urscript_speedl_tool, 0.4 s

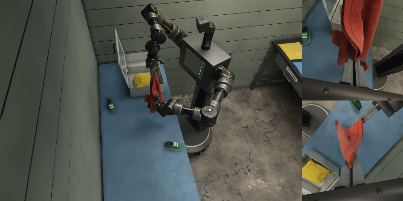R 11 1176 1129, 0 98 -18, -43 -16 -89, 3. L 55 1353 1006, -13 64 76, 99 2 15, 2. Base. Camera 1772, 0 80 60, 100 0 0

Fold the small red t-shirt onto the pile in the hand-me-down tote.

speedl(in_tool([-0.003, -0.032, 0.026, 0.07, -0.03, 0.48]), a=5) # right
rq_move(242) # right
speedl(in_tool([0.004, -0.001, -0.046, -0.04, -0.35, 0.04]), a=5) # left
rq_move(255) # left
set_base([0.000, 0.000, 0.000])
